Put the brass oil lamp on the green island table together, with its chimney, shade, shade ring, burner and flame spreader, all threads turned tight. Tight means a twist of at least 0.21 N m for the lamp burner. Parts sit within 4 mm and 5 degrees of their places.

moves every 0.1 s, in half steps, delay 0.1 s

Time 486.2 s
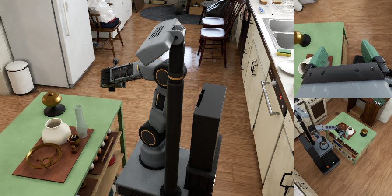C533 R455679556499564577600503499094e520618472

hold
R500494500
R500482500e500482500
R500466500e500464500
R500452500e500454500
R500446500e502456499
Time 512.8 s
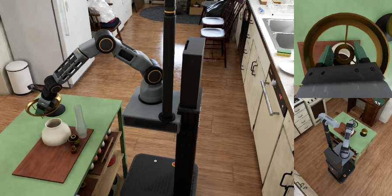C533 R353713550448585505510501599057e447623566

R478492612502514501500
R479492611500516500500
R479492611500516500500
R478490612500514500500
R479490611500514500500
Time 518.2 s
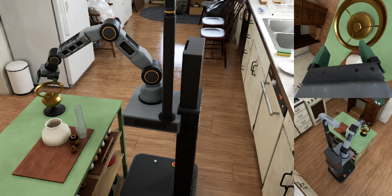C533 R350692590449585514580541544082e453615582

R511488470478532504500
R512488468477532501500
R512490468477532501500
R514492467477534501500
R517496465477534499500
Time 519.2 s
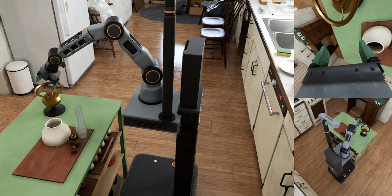C533 R358688573454588508585547474082e458611577

R521504460478534495500
R521504460480532496500
R522506461480534496500
R523504459480534496500
R522504461481534494500
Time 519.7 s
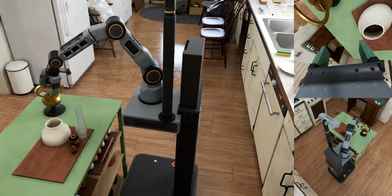C533 R363689562458591504572536441082e460610574

R521504460481534494500
R521504460481534494500
R520502462483532495500
R513502477490522497500
R507502492496508499500
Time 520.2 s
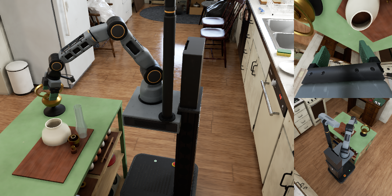C533 R369690552463593500551520417082e462609571

hold
hold
R507500485494514498500
R516502469487528496500
R521502460483536493500
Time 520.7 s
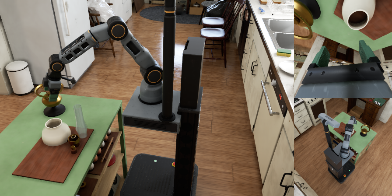C533 R370691550464593500545517412082e462609570

R522502461483536493500
R522502461485536493500
R522504461485536493500
R521502460485536493500
R521502460485536493500
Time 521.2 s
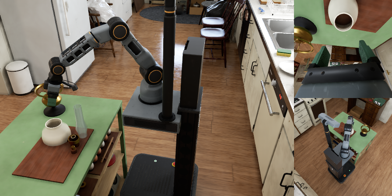C533 R376691539469595497515502401082e464609567

R522502461487536494500
R522502461487536494500
R522502463487538494500
R520502462486538491500
R521504465488538492500
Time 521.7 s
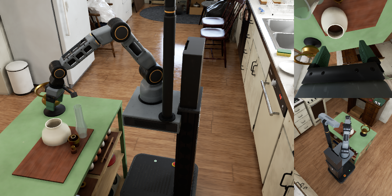C533 R382692529473596495481490402082e465609564

R521506467490536493500
R521510473490536491500
R521514479491538489500
R521518486493538489500
R522522490495538490500
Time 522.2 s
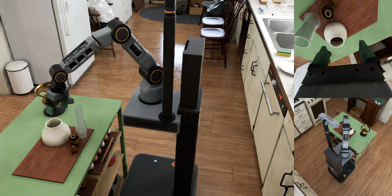C533 R387694521480598494448484416082e465610561

R521524494495536488500
R520526498498536487500
R518528501500538487500
R520530504500538487500
R521530506500538487500
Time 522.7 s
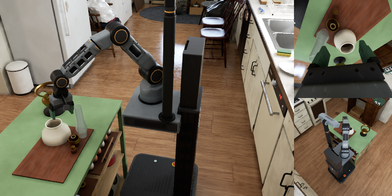C533 R392700520488599496421488439082e463612559

R519530508501538490500
R519534508501536490500
R519538508503532490500
R513542506502526492500
R508540502502516494500
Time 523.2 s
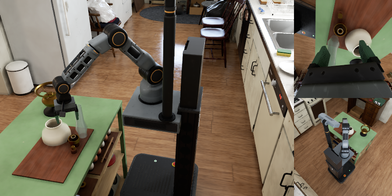C533 R398709521498600499405498469082e461614557

R504526501
R502508501500502500500
hold
hold
hold
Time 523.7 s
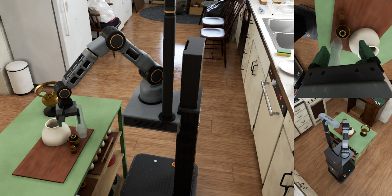C533 R399715522500600500403500476082e459616556

hold
hold
R497526495
R497552491500498500500
R497572491
R499574496500498500497
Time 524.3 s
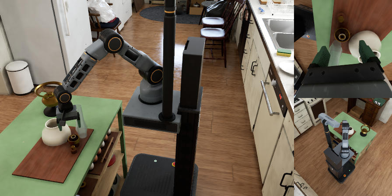C533 R398722520500600500403500475082e456619554

R502574501500500500497
R501570502
R501560504
R503546505498500501491
R501528502
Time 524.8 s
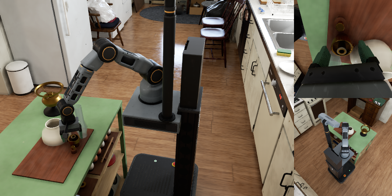C533 R398740521500600500403500475075e449628550

R501514502500500500491
hold
R500500500500500500491
hold
hold
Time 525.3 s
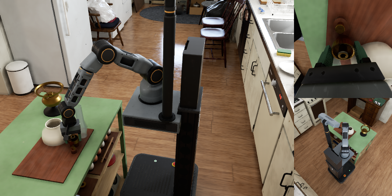C533 R398743521500600500403500475059e448630549

R496470499
R491440495500500500491
R486414491
R486404491
R486398491500498500500
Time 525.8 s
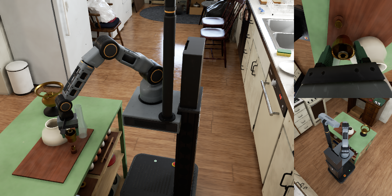C533 R397730520500600500403500475059e451625551

R489402495500494500500
R491410495500482500500
R494416498501468498500
R498420501501462498500
R496424507500460500500
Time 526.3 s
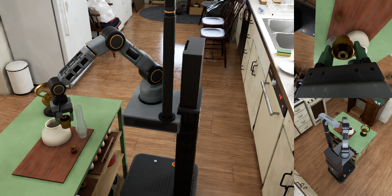C533 R394705519500600500409500459059e458616556

R488432517500460500500
R481442534500462500500
R467460559500464500500
R454476580500464500500
R448490593500466500500
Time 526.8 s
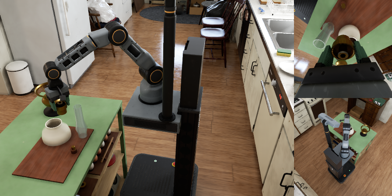C533 R389691528500600500428500431059e462612561

R445496596500468500500
R447498599500470500500
R444500600500468500500
R444500600500468500500
R445500598500468500500
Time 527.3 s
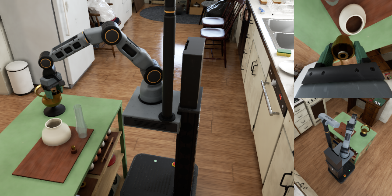C533 R375690554500600499452500413059e455615570

R445500598502466501500
R445500598502466501500
R445502598500466500500
R447508599500464500500
R447520597500462500500
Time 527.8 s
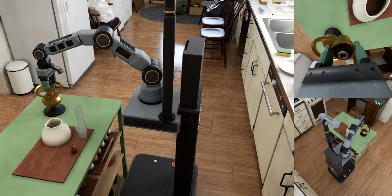C533 R360690579501600500480500402059e444624580

R448530593499462502500
R451540585499462502500
R458544575502466501500
R471542552502476501500
R483534528500486500500
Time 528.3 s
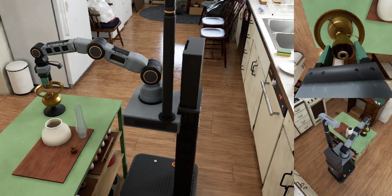C533 R348699602501600500513500401059e433643590

R493518510
hold
hold
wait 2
R500500500
hold
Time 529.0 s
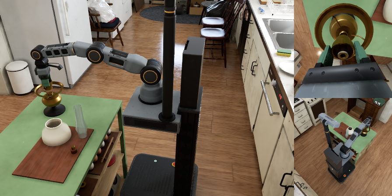C533 R347703604501600500517500401059e430650592

hold
R502516499
R506532495
R506534495500498500500
R502526499
R502522501
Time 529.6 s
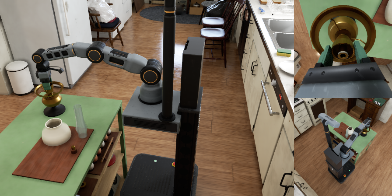C533 R347709603501600500517500402059e430649592

R502520501
R500512500
R500504500
hold
hold
R500502500500546500500
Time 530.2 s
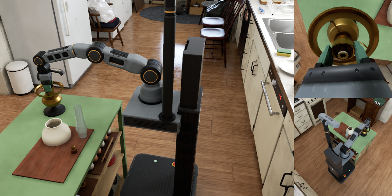C533 R348712604500600500517500402059e430649592

R500502500502590501500
R500502500502610501500
R500500500502612501500
R500500500502612501500
R500500500502612501500
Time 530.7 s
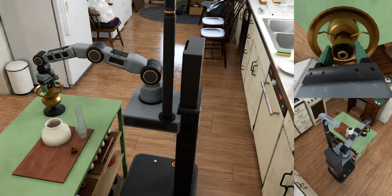C533 R348712604500600499449500414059e430649592

R500500500502612499500
R500502500502612499500
R500502500502612499500
R500502500502612499500
R500502500502612499500
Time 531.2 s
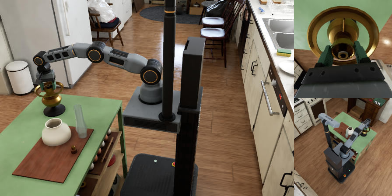C533 R348712603499600499400499498059e430649592

R500502500501612498500
R502502501501612498500
R502502501501612498500
R502502501501612498500
R502502501501604498510
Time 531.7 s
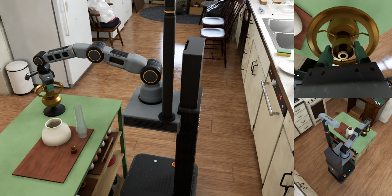C533 R347712604500600500446500584059e430649592

R502502501501566498500
hold
R502502501501504498500
hold
hold
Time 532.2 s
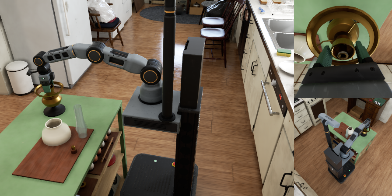C533 R348713604501600500493500600069e430650592

hold
hold
R500498500500454500500
R500498500498406501500
R500498500498386501500
R500498500498386499500
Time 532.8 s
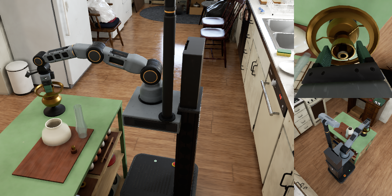C533 R348712604500600500461500592069e430650592

R500498500500384500500
R500500500498384499500
R500500500498384499500
R500500500498384499500
R500500500500384500500
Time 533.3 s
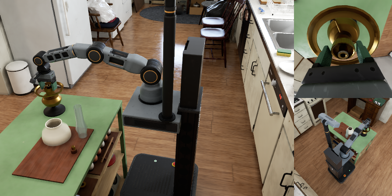C533 R348712604501600500401501513069e430650592

R500500500500386500500
R500500500498386499500
R500500500498384499500
R500500500498384499500
R500500500498384499500
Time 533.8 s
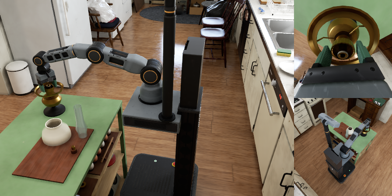C533 R348712604501600500439500421069e430650592

R500500500498386499500
R500500500500386500500
R500500500500384500500
R500500500498384499500
R500500500498386499500
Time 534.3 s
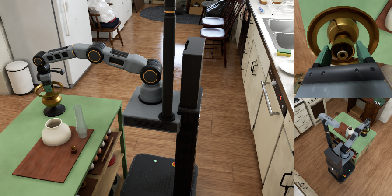C533 R348712603501600500538500408069e430650592

R500500500498386499500
R500498500500384500500
R500500500500384500500
R500500500498384499500
R500500500498384499500
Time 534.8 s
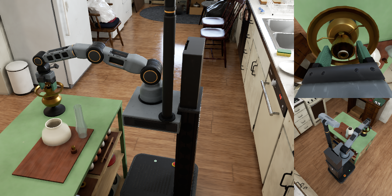C533 R348712603500600501599500486069e430650592

R499500502498386499500
R500500500498386499500
R500500500498384499500
R500500500498392501500
R500500500499432502500
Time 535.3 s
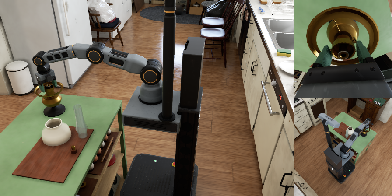C533 R347712603501600500561500579069e430650592

R502498501500474500500
hold
R500500500
R500500500500500500491
R500500500
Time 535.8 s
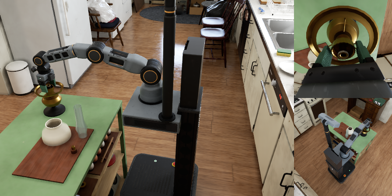C533 R348712603500600500535500594069e430650592

hold
hold
R500500500500500500491
hold
R500500500500508500500
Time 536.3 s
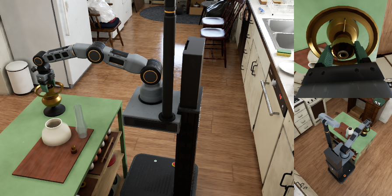C533 R348712604500600500534500594060e430649592

R500502500500548500500
R500502500502590501500
R500502500502610501500
R500504500502614501500
R500504500502616501500
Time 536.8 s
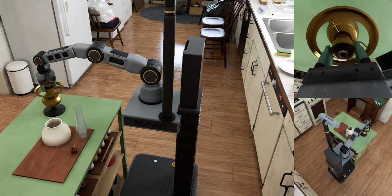C533 R348712604500600500583500555060e430649592

R500504500502616499500
R500504500502614499500
R500504500502614499500
R500504500502616499500
R500504500502616501500
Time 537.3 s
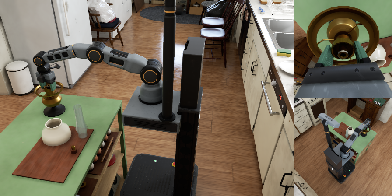C533 R347712604500600500590500456060e430650592

R500504500502616501500
R500504500502616501500
R500504500502616501500
R500504500502614501500
R500504500502614499500
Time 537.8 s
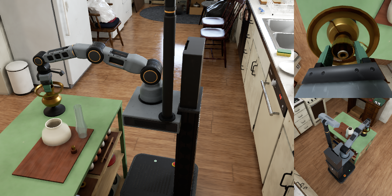C533 R347712604500600499506499400060e430650592

R500504500502616499500
R500504500502616499500
R500504500504616499500
R500504500504616499500
R500504500502614499500
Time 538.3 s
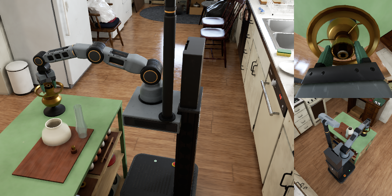C533 R347712604500600499417500445060e430650592

R500504500502614499500
R501504498502616499500
R501504498502616499500
R501504498501616498500
R500504500501614498500
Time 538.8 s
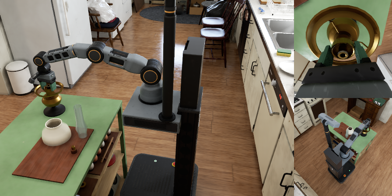C533 R348712604500600500410500544060e430649592

R500504500501614498500
R500504500501616498500
R500504500500608500510
R498504499500570500500
hold
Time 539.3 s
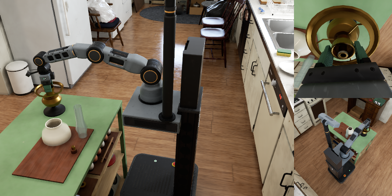C533 R348713604500600500487500599060e430650592

hold
hold
hold
hold
hold
R502498501500454500500
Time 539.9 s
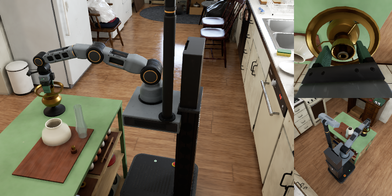C533 R347713604500600500492501600070e430650592

R502496501500408500500
R500498500500386500500
R500500500498386499500
R500500500498384499500
R500498500498384499500
